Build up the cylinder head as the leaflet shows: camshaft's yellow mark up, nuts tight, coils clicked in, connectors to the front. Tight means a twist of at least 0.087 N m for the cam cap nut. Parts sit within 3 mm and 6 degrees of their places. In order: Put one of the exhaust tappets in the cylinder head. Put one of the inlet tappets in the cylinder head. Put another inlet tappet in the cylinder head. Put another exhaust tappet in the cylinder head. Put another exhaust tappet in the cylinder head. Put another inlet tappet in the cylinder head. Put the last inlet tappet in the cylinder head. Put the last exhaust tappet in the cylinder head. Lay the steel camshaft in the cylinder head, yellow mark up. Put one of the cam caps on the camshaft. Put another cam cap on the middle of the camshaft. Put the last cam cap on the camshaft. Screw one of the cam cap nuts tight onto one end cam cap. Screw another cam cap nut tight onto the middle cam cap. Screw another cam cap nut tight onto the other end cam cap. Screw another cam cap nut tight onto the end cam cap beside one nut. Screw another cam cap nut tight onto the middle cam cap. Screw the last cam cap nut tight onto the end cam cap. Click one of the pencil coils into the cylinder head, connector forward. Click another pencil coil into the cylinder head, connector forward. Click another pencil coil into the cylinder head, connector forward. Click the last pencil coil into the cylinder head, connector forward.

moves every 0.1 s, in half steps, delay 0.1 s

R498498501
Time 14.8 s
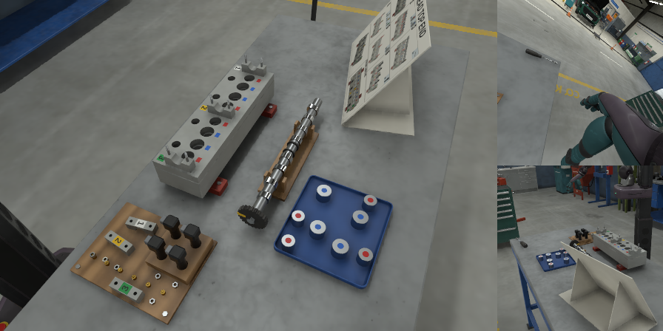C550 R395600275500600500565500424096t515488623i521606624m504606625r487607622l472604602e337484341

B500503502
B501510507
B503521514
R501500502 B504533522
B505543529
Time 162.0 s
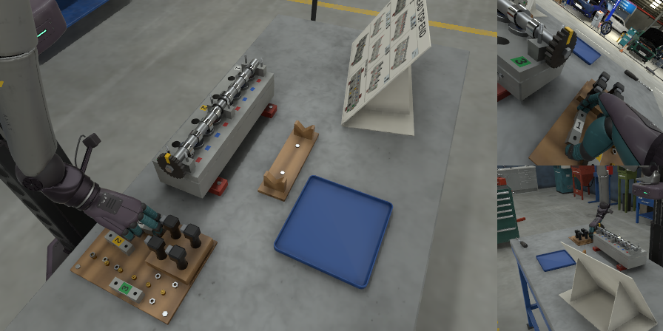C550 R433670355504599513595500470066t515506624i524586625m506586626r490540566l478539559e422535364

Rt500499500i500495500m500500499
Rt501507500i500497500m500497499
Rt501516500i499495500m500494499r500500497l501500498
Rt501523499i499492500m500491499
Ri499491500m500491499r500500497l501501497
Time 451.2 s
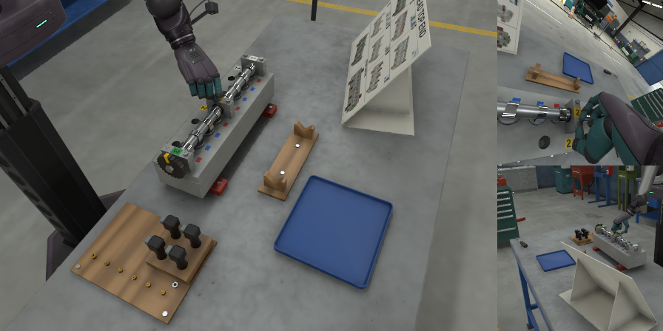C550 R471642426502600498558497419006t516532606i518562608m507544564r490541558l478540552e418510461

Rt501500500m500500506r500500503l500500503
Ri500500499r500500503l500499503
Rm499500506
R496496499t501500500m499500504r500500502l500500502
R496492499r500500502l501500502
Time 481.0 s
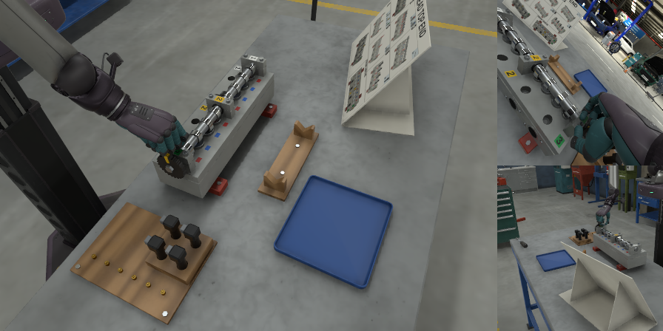C550 R451641383505600500599495488004t519534606i518561608m507544574r490540566l479539559e395508367

R498500501t499499500
hold
R492500508
R482500520
R480500520
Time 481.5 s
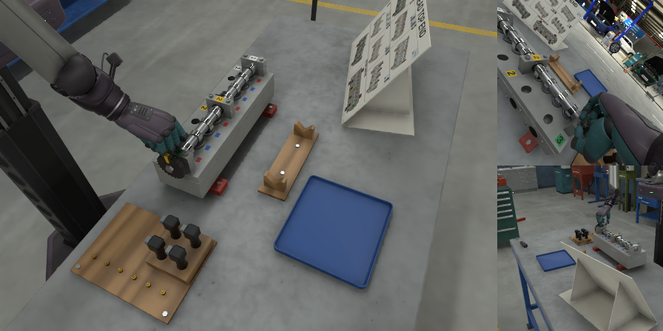C550 R450641385505600500599495488005t518533606i518561608m507544574r490540566l479539559e395508367

R486500505
R493500486e487504486
R498500475i500499500e480506482
R495500472
R489500472
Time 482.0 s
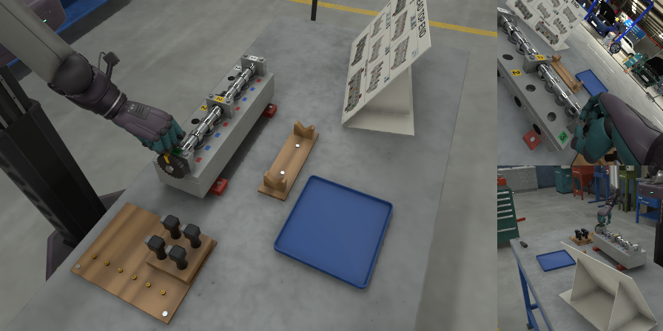C550 R449641384505600499599495489006t518533606i518564609m507544574r490540566l479539559e393509366

R499498479t499500501i500496499
R524498488i500495498
R538498497
R527500509i500500499
R510500517i500501500
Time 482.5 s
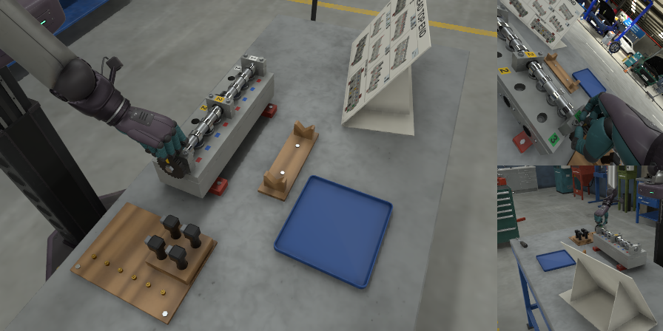C550 R453641381505600500599495488005t516532607i518560607m507544574r490540566l479539559e394509366

R498498522t501501499
R501498529
R508498533t504501499
R500498531
R478498521t504502498
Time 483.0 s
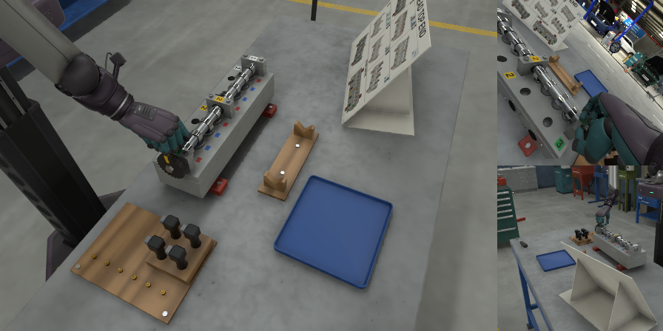C550 R453641386505600500599495489005t518532606i518561607m507544574r490540566l479539559e397509369

R462500505
R468498490t499500500
R483498477
R494500474
R495500472
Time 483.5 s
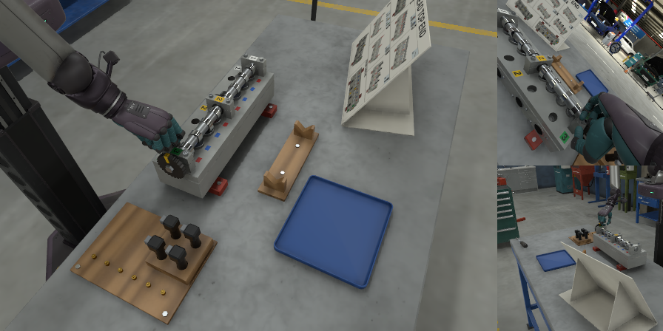C550 R449641386505600500599495489004t518533606i519561607m507544574r490540566l479539559e394509367

R490500466i499501501
R501498465
R526498463
R535498468
R529498475i498504503
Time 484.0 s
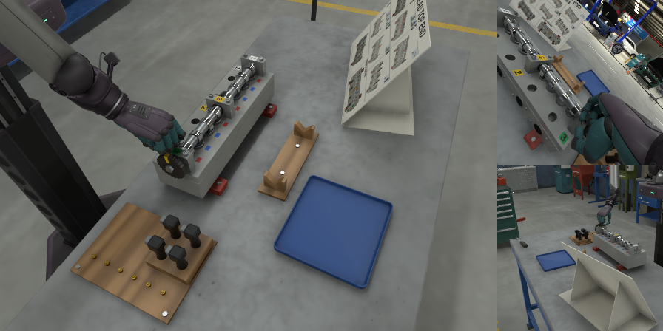C550 R452641382505600499599495489005t518532607i518560607m507544574r490540566l479539559e395509367

R511498490
R503500521i500501500
R503500530t500501500
R506498533i500500499
R498498531t504501500
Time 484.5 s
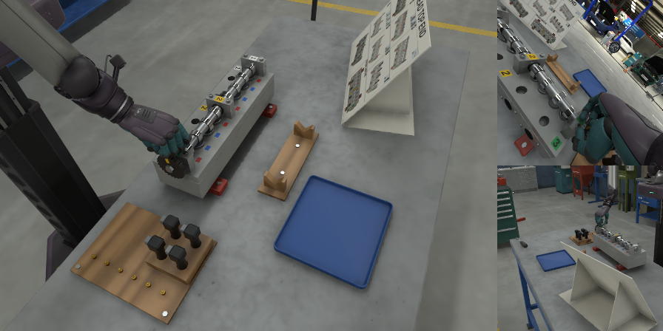C550 R452641383505600500599495488007t514531607i518562608m507544574r490540566l479539559e396509368

R477498525t505502499
R465500507t503503498
R470498490t500501499
R485498478t499500500
R494500474
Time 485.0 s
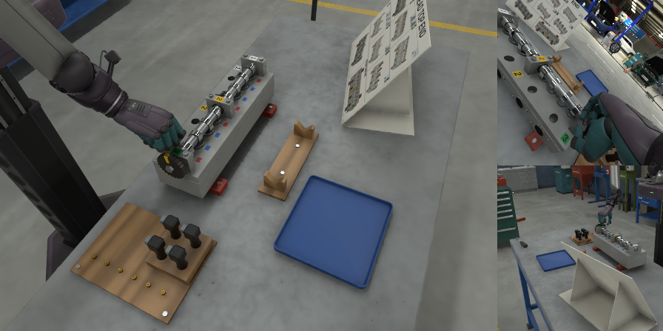C550 R449641386505600500599495489004t518533606i518562608m507544574r490540566l479539559e395508368

R495500472
R490500468i500499500
R498500467
R521500474
R534498494i500496499
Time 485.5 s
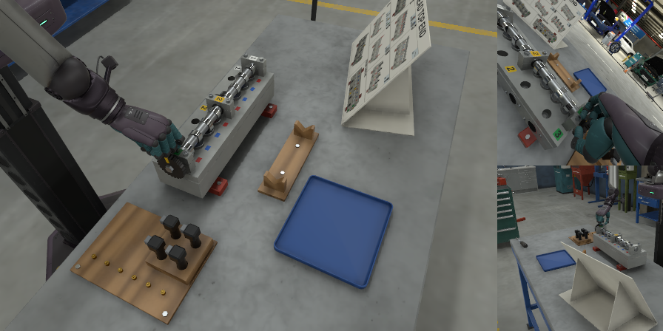C550 R451642380505600500599495488005t518533606i518561608m507544574r490540566l479539559e393509365

R526498511i500499500
R510498519
R500500525
R501500527i500501500e516500510
R508500533e521500514
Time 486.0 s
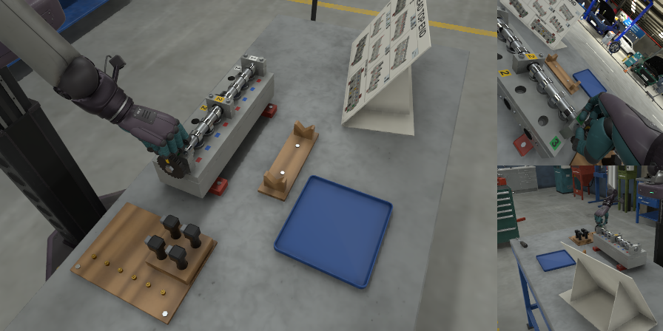C550 R452641383505600500599495488006t515531607i518561608m507544574r490540566l479539559e396509368

R501498529t504502499
R478498521
R462500505
R468498490t499500500
R483498479
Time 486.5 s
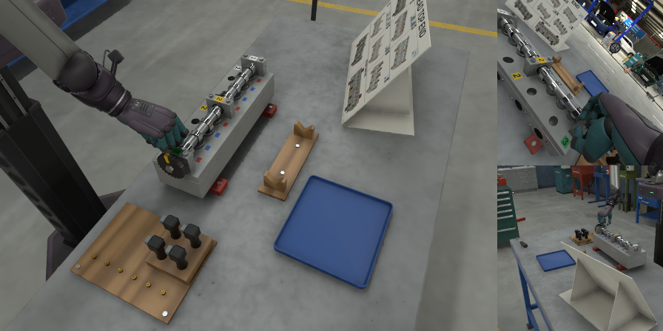C550 R449641386505600499599495488004t519533606i518561608m507544574r490540566l479539559e396508368

R494498474
R495500472
R492500467i499500500
R497498472
R509496482i499500501
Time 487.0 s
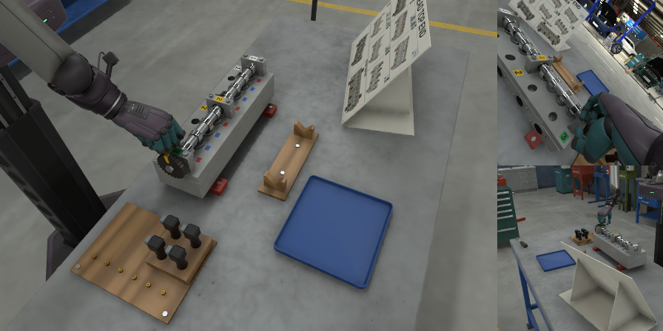C550 R449641385505600500599495491005t518533606i519561607m507544574r490540566l479539559e394509366

R516496488
Ri498501501
R507496487
hold
hold
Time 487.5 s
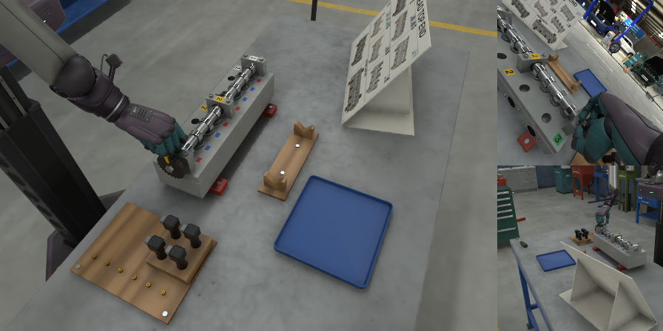C550 R451641383505600500599495488005t518533606i518561608m507544574r490540566l479539559e395508367

Ri500500499
hold
hold
R509500490
R517502482i500500501
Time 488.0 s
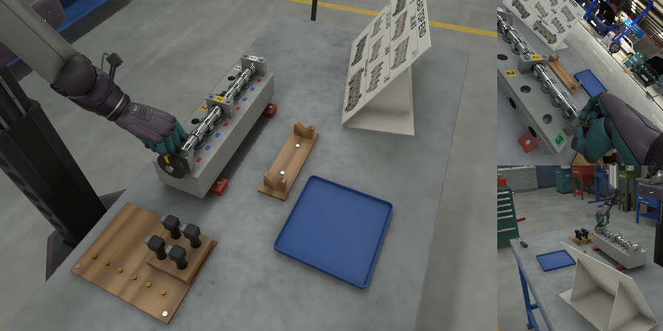C550 R452641383505600500599495488005t518532607i518561607m507544574r490540566l479539559e395508367

R513500489
R506500502
R501500519
R501498527t501502499
R507498531
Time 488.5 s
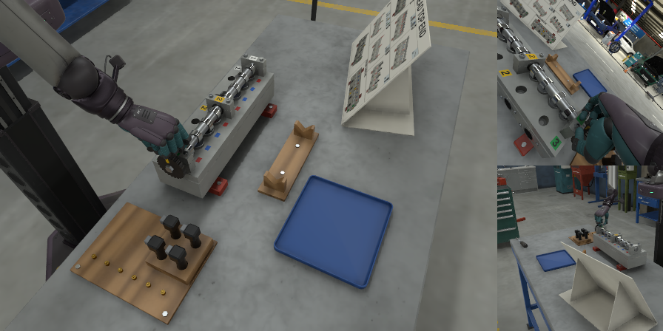C550 R452641383505600500599495488006t515531607i518561608m507544574r490540566l479539559e396509367

R508498533
R490498524t503503498
R464498513t502503498
R462498496t500501500
R477498484t499499501
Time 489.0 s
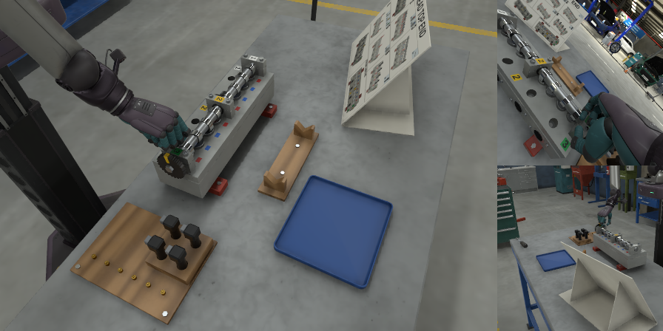C550 R449641387505600499599495488004t518534606i518561608m507544574r490540566l479539559e397508369

R494500476
R498500475
R493500471
R492498469i499501500
R510498468
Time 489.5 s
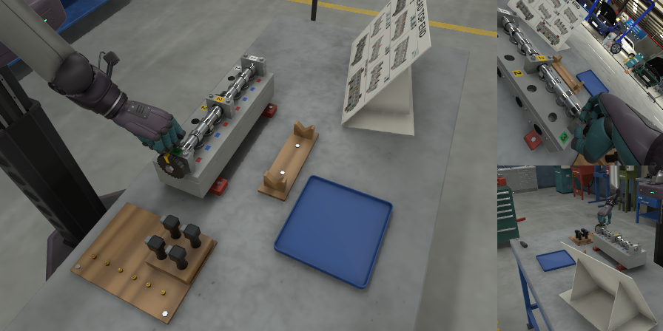C550 R449641385505600500599495490005t518533607i519561608m507544574r490540566l479539559e394508367

R531498467
R532498473
R516500496
R503500521
R499498529t500501499
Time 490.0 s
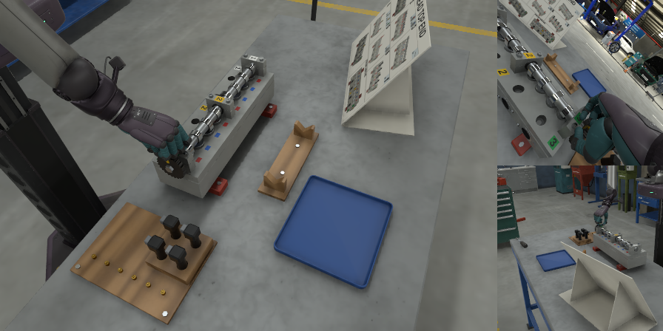C550 R453641382505600500599495488006t515532607i518561608m507544574r490540566l479539559e396509367

R504498532
R506498533t503502499
R490498524
R465498514t502502498e489498493
R462498496t501500500
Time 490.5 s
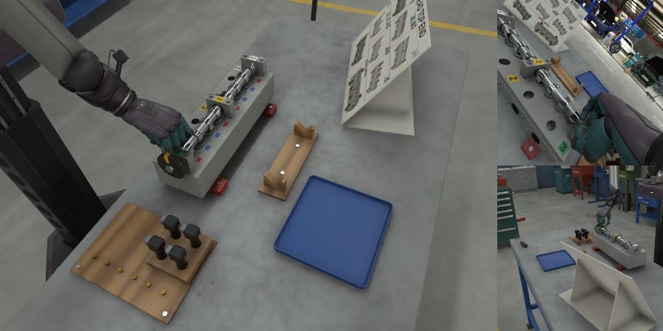C550 R450641387505600499599495488004t518534606i518561608m507544574r490540566l479539559e398508370

R477498484t500499500
R494500476t499499501
R498500475
R493500471
R492500469
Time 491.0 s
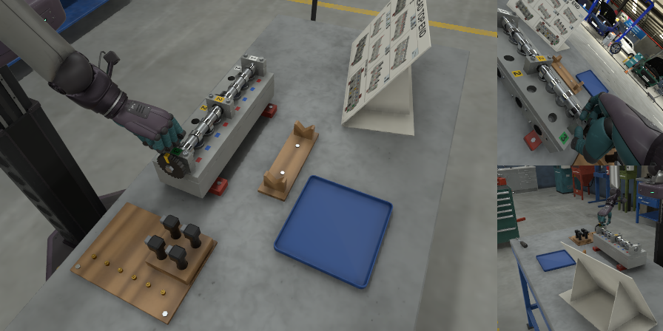C550 R449641385505600500599495490005t518533607i518561607m507544574r490540566l479539559e394508367

R510500468
R531500469i499499501
R529500475
R515500506
R502498523
